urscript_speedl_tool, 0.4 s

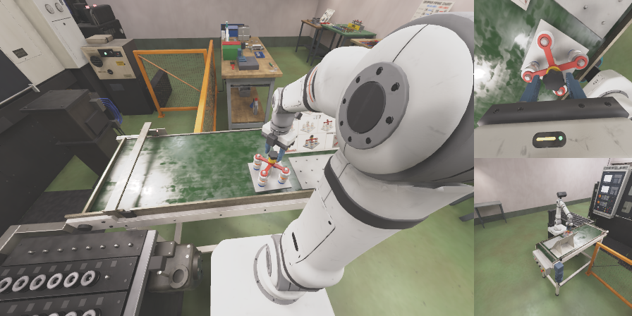R 144 453 426, 0 100 -1, 68 -1 -73, 49. Base. Head -6 48. Camera 597, 0 74 67, 100 0 0

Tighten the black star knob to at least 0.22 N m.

speedl(in_tool([0.000, 0.000, 0.001, 0.00, 0.00, -2.13]), a=5)
rq_move(143)
set_base([0.000, 0.000, 0.000])
set_head([0.00, 0.00])
